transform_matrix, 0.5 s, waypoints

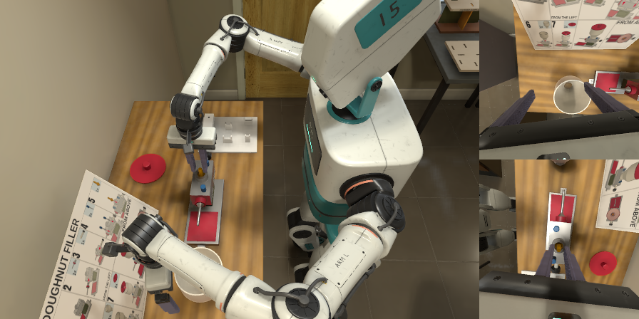R 461 -55 1009, 0 0 -100, 99 -12 0, 25. L 509 297 1036, 0 0 -100, 13 -99 0, 128. Base. Camera 318 564 1864, 2 -60 -80, -100 3 -4
right matrix: 0.117 0.993 0.001 0.461 0.993 -0.117 0.002 -0.055 0.002 0.001 -1.000 1.009; gripper: 0.025
left matrix: 0.992 0.125 0.001 0.509 0.125 -0.992 0.001 0.297 0.001 -0.001 -1.000 1.036; gripper: 0.128
base: 0.000 0.000 0.000

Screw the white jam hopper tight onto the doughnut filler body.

right matrix: 0.446 0.895 0.007 0.523 0.895 -0.446 0.001 -0.094 0.004 0.005 -1.000 1.037; gripper: 0.061
left matrix: 0.457 0.889 0.000 0.492 0.889 -0.457 0.005 0.284 0.004 -0.002 -1.000 1.030; gripper: 0.071
base: -0.001 0.000 0.000
